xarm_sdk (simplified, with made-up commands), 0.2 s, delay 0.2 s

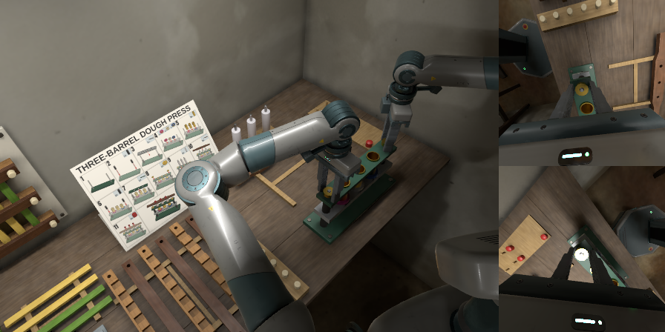R 626 -234 182, 0 1 -100, -92 40 1, 39. L 509 10 181, 0 0 -100, 93 37 0, 39. Base. Camera -39 345 997, 65 -14 -75, -28 -96 -6
right.set_servo_cartesian([625.6, -233.9, 181.9, 179.7, 0.3, -113.5])
right.set_gripper_position(258)
left.set_servo_cartesian([508.6, 10.0, 181.4, -179.8, -0.1, 112.0])
left.set_gripper_position(259)
base.move(0.0, 0.0, 0.0)

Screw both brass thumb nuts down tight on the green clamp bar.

right.set_servo_cartesian([625.6, -233.9, 182.7, 179.9, -0.1, -69.7])
left.set_servo_cartesian([508.2, 9.2, 181.9, -180.0, -0.2, 155.7])
base.move(0.0, -0.1, 0.0)
